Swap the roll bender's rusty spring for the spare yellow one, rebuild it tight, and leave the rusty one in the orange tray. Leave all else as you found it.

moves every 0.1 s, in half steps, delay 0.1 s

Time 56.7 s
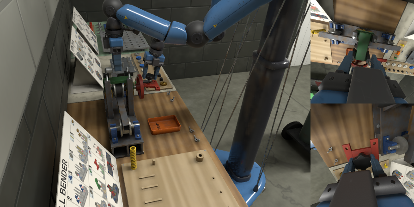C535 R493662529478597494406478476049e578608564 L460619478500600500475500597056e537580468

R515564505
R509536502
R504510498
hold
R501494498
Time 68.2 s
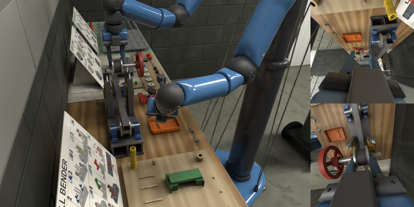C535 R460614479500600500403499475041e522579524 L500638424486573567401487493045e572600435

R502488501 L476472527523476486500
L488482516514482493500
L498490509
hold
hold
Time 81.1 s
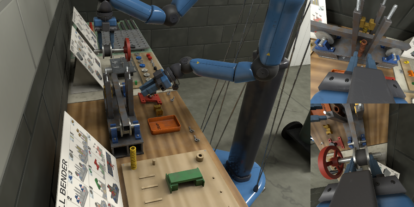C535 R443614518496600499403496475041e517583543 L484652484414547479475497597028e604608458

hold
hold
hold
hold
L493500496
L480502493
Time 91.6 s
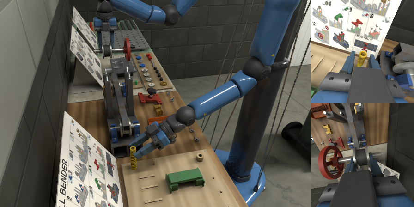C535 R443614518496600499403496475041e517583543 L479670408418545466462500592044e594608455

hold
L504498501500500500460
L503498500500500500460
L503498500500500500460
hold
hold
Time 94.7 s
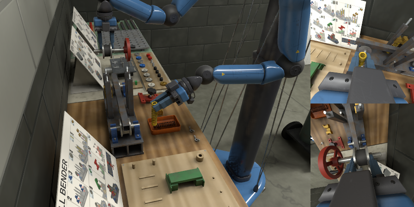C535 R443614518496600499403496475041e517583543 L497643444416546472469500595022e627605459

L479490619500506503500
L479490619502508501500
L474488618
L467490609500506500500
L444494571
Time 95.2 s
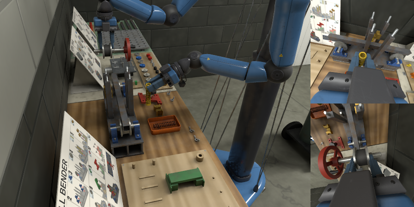C535 R443614518496600499403496475041e517583543 L490640476414545476473499596022e614608453

L425498528
L429498502
L444498491
L462498488
L475496492
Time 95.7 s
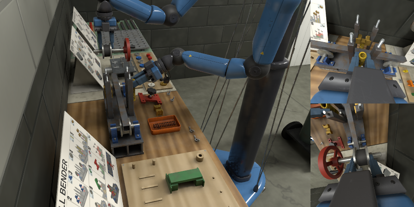C535 R443614518497600499403496475041e517583543 L472640481414545478475500597022e597608461

L488496495
hold
hold
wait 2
L504500501
L504506501
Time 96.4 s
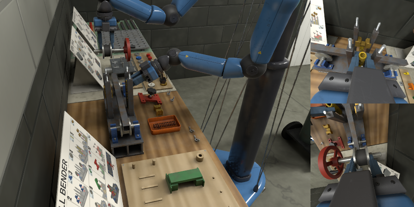C535 R443614518496600499403496475041e517583543 L469640481414545478475500597022e594608462

L504508501
L504508501
L504508501
L504508501500502500500
L504508501
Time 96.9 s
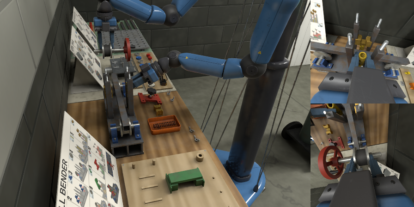C535 R443614518496600499403496475041e517583543 L470643481414545478475500597022e594608463

L504506501
L504502501
hold
hold
L503514500
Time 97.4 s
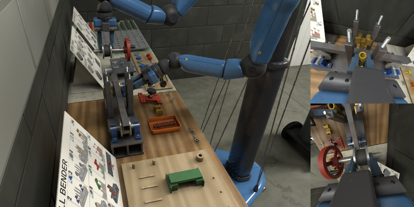C535 R443614518496600499403496475041e517583543 L470645481414545478476500597022e594608463

L503530500
L504536501
L504536501
L504526501
L504514501
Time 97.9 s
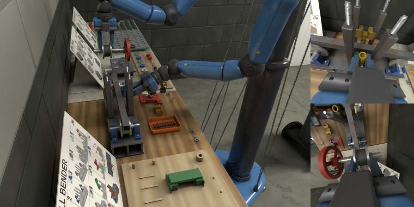C535 R443614518496600499403496475041e517583543 L470654481414545478476500597022e593608463

L504506501
L504500501500500500510
L504498501500500500506
hold
L503498500
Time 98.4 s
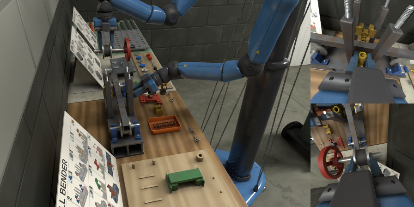C535 R443614518496600499403496475041e517583543 L470655481414545478475500597031e592608463

hold
hold
hold
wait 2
L517496504
L536494507
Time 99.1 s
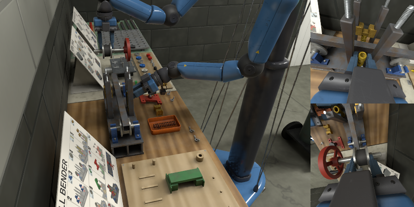C535 R443614518496600499403496475041e517583543 L470655481414545478476500597028e592608463

L560490513503498500500
L578490517508498497517
L573496513523496491500
L557504504537492485500
L547510498548490481500
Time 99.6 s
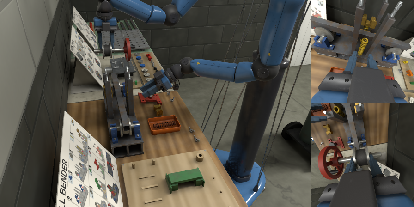C535 R443614518496600499403496475041e517583543 L487654484417552482473489596041e604608458

L542514497555490479500
L544514498557488478500
L545512500557488478500
L545510500557490478500
L545508500557490478500
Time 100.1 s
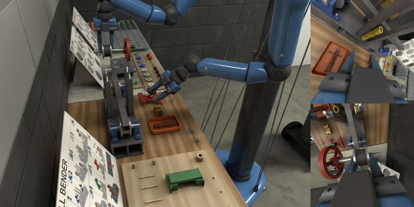C535 R443614518497600499403496475041e517583543 L498658484431572508456450575045e614608455

L543510503556488475500
L536514505553486472500
L526522507549482468500
L516530509544480464500
L508538512541478462500
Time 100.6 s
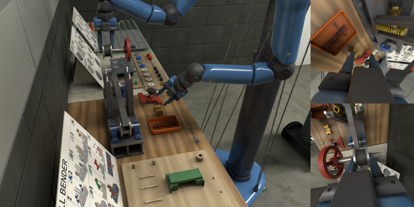C535 R443614518496600499403496475041e517583543 L507663485448577537432437537045e618607458

L502540513540478458500
L502540513540478458500
L504538511538476459500
L504538511538476456500
L502536513538478456500
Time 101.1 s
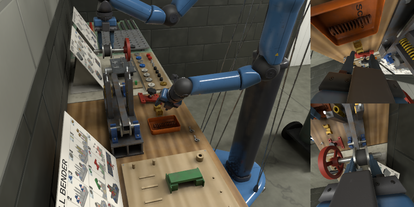C535 R443614518496600499403496475041e517583543 L508675488469575558407463498045e605608459

L501532511534480461500
L499528510530482465500
L501520508522486474500
L502512504513492485500
L504504501505496494500
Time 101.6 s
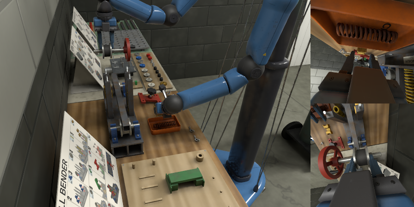C535 R443614518497600499403496475041e517583543 L507683491481565574403499476045e590608457

hold
hold
hold
L499508510
L497518521
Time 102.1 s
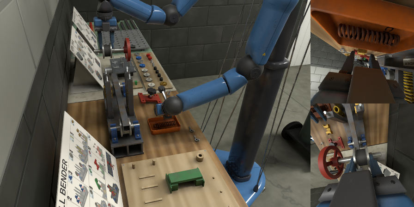C535 R443614518496600499403496475041e517583543 L507683491481564574403500475045e589607457

L496524529
L497526531
L496524529
L499518523
L499508513
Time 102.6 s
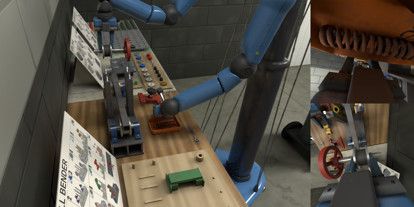C535 R443614518496600499403496475041e517583543 L505690499481564574403500475045e583606458

hold
hold
L503498500500500500460
L503498500500500500460
L503498500502500501460
hold
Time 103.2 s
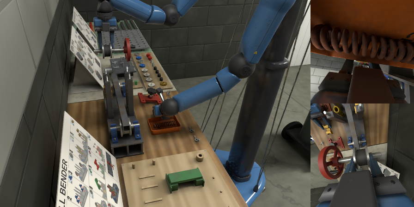C535 R443614518496600499403496475041e517583543 L505691500481564574403500475038e581606458

L503498500500502500467
hold
L503496500
L503482500
L503464500
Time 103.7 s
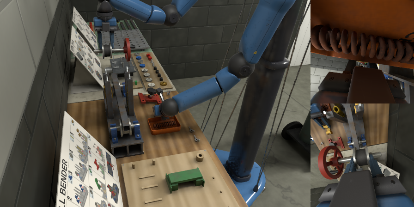C535 R443614518497600499403496475041e517583543 L505691500482564575403501476033e581606458

L502456501
L503458500
L503474500
hold
L503496500
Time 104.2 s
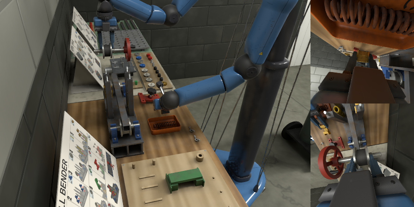C535 R443614518496600499403496475041e517583543 L505682500482564574403500476033e587607458

hold
L503494500
L503480500
L504462501
L504434501
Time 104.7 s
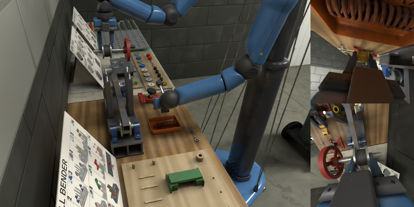C535 R443614518497600499403496475041e517583543 L505680500482564574403500476033e588607458

L503408500502500501500
L501392498
L500386494
L495384485
L488386477
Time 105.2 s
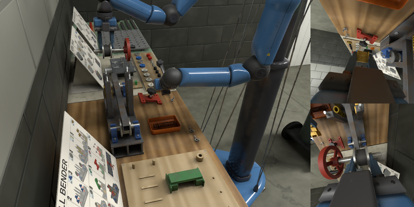C535 R443614518496600499403496475041e517583543 L505653499481564574403500476033e596608459

L483388467
L479392458
L468398451
L457406449
L434428454
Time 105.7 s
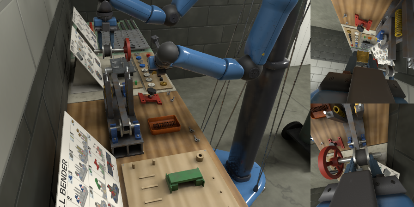C535 R443614518496600499403496475041e517583543 L498625488482564574403500476033e588607457

L412454458
L403476466
L409492474
L441512483
L472526492
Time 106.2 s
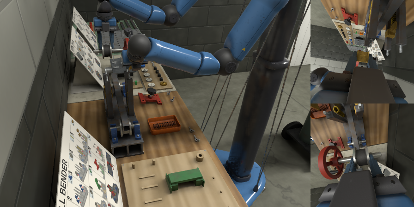C535 R443614518497600499403496475041e517583543 L474617478482564575403501476033e563599451

L493528496
L504522498
L506512500
hold
L503498500
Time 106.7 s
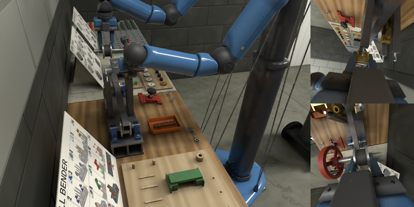C535 R443614518496600499403496475041e517583543 L472624478482564574403500476033e561598450

hold
hold
hold
hold
hold
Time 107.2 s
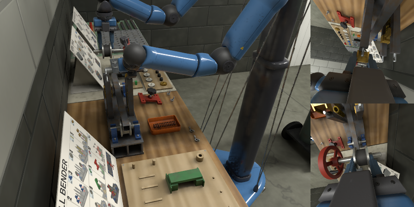C535 R443614518497600499403496475041e517583543 L472624478482564574403500476033e561598450

hold
L504494501
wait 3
L506498500
L506502500
L506506500502500501500
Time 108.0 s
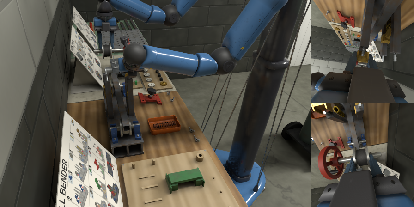C535 R443614518497600499403496475041e517583543 L472624478482564574403500476033e561598450

L506508500
L504506501
L504506501
L506506500
L506502500
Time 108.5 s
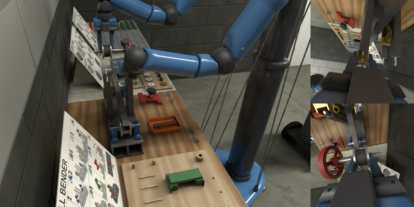C535 R443614518497600499403496475041e517583543 L472627478481564575403500476033e561598450

hold
hold
L504508501
L504522501
L506534500
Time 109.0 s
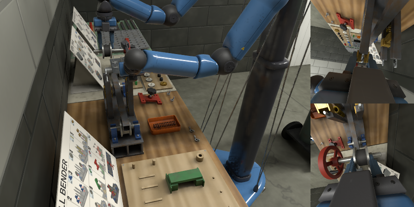C535 R443614518497600499403496475041e517583543 L472628478481564575403500476033e562598450

L504544498
L506550500
L504546501
L506536500
L506526500
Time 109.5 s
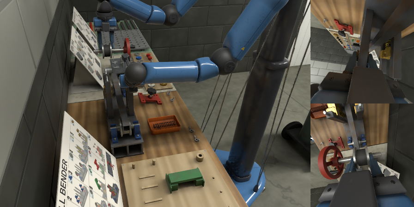C535 R443614518497600499403496475041e517583543 L472642478482564575403500476033e562598450

L506516500
L504508501
hold
L504498501499500502512
hold
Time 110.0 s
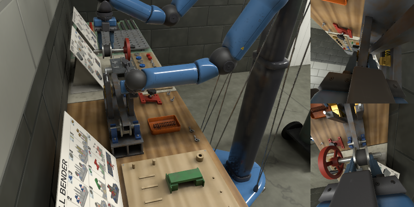C535 R443614518497600499403496475041e517583543 L472647478481564575403500476033e561598450

hold
hold
hold
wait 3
L501498498
hold
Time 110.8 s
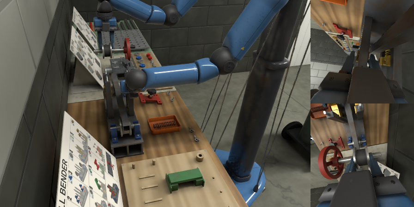C535 R443614518496600499403496475041e517583543 L472647478481564574403500476045e561598450

L503498500
hold
hold
R513488488499500502500 L506486487
R525488468497500503500 L512472471
R543490442498500506500 L523456446497506503500
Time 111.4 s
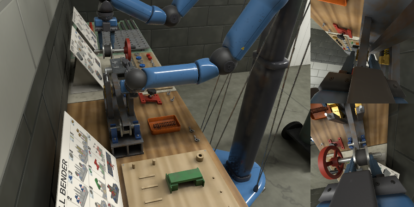C535 R444614516495600498403495475041e517583543 L472646476481564574403500476045e561598450

R555490418498500506500 L537448426491512508500
R555488397500500500500 L554460422478526516500
R546488389502500494500 L566478427468540522500
R536490391502500491500 L570486431462546525500
R529498406504500493500 L569490433461548527500
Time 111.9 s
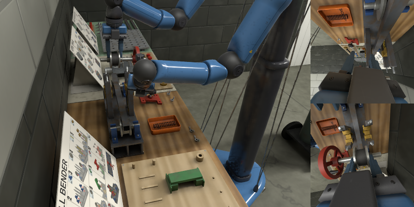C535 R457614490495600498403494475041e524585532 L485636457487575565401483500045e567600446

R518520439502500494500 L569492433461550527500
R511548472 L570492428459550526500
R507566495501500496500 L570502423456548526500
R505568504 L571512416456550526511
R503554505501500496500 L570520410459556517500
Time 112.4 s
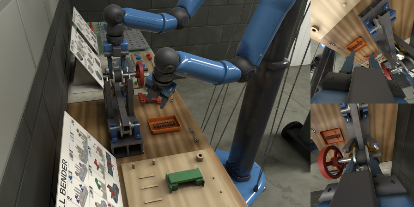C535 R460625478498600500403498475041e525581525 L501635438489591540417470547045e578604447

R503534503 L570526404459558507500
R502510501 L568532400463560497500
R502496501 L564536399469560489500
L558552402472550492500
L552570410477538499500
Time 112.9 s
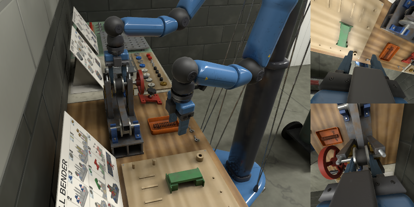C535 R460636478500600500403500475041e525582526 L521645409499600509462491592056e585606447

L539584425486522498500
L524588442493510499500
L514568459
L507542474
L505520488
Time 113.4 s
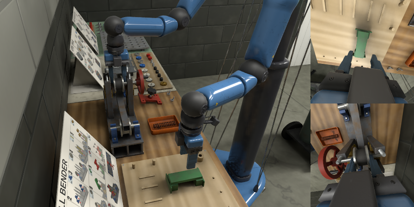C535 R460636478500600500403500475041e525582526 L528665392500600501475499597056e588606445

L504506498
hold
hold
hold
hold
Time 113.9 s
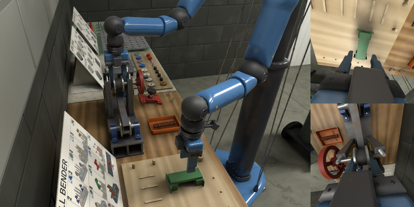C535 R460636478500600500403500475041e525582526 L528667391500600501475500597056e587606445

R502490501
hold
R502490501
hold
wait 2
R503494500
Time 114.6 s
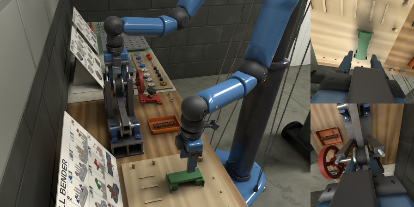C535 R460636478500600500403500475041e525582526 L528667391500600501475500597056e587606445

R502500501
R503500503
R503500503
R503500503
R504500501
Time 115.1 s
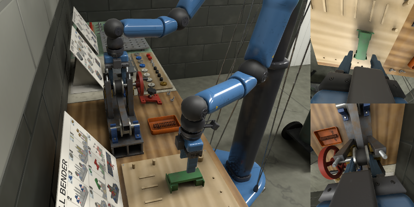C535 R459638479500600500403500475041e525582526 L528667391500600501475500597056e587606445

R503500500
R503500500
R503500500
R503502500
R502498501
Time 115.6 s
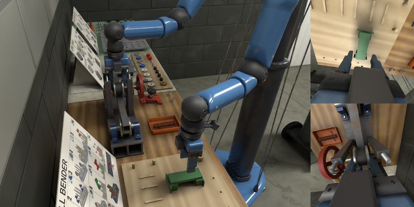C535 R460641479500600500403500475041e525582526 L528667391500600501475500597056e587606445

hold
hold
R503500500500500500512 L502512501
L502526501
L500536500
L499542502
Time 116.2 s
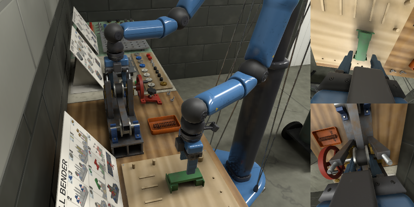C535 R460642479500600500403500476041e524581525 L528670391500600501475500597056e587606445

L499544502
L497542500
L497536500
L500528500
L502516501
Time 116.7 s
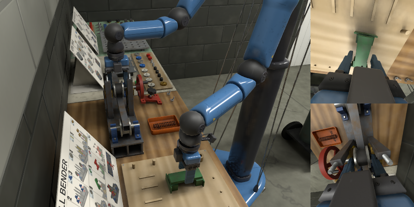C535 R460642479500600500403500475053e525582526 L528682391500600501475499597056e586605443

hold
hold
L500498500500500500460
L500498500500500500460
L500498500500500500460
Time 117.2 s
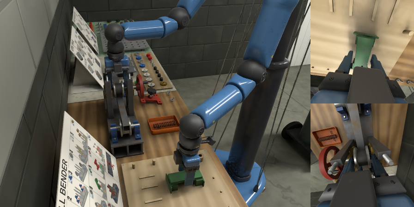C535 R460642479500600500403500475053e525582526 L528684391500600501476500597053e585605443

L500500500500500500460
L502500501500500500490
L502500501500500500490
L502498501500500500490
L500484500
L500466500
L497450497
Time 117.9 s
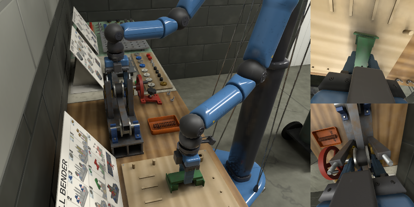C535 R460642478500600500403500476053e525582526 L528684392501600501475499597040e586606444

L500444500
L502460501
hold
hold
hold
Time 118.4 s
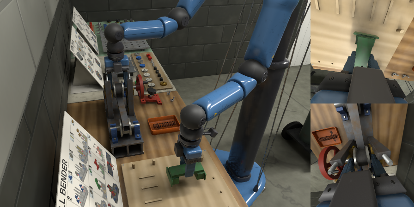C535 R460642479500600500403500475053e525582526 L528675392500600501475500597040e587606445

hold
hold
R502498504 L499490502
R500498506 L497490503
hold
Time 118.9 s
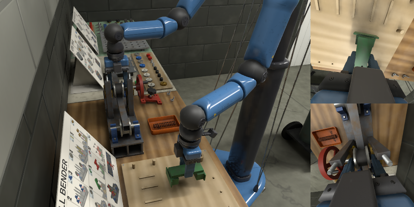C535 R460642479500600500403500475053e525582526 L527675391500600501475500597040e587606444

hold
hold
R503482503 L499476504
R503462503 L498454509
R503430503 L493420515
R503406505 L489394522
